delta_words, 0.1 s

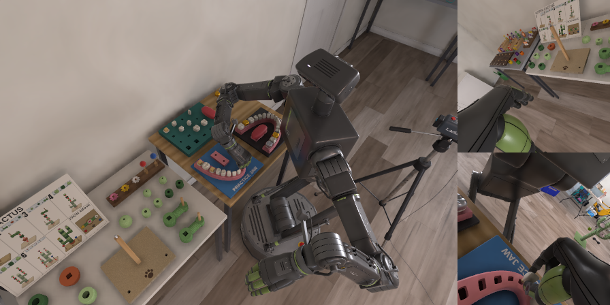R 74 1045 723, 0 100 0, 89 0 -46, 4, tips 15 34 124, 16 60 125, 7 45 64, -10 42 57, -22 41 52. L 122 797 185, 0 100 0, 98 0 18, 96, tips 15 12 123, 21 -106 124, 4 -106 125, -13 -107 122, -28 -104 102. Base. Camera 1124, 1 80 61, 100 -1 0

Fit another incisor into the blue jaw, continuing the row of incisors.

R down 1 near 2 tipaway 0 close 4t501507498i501493498m500499501r500499500l501499501 L right 0 tipaway 0 B500500500
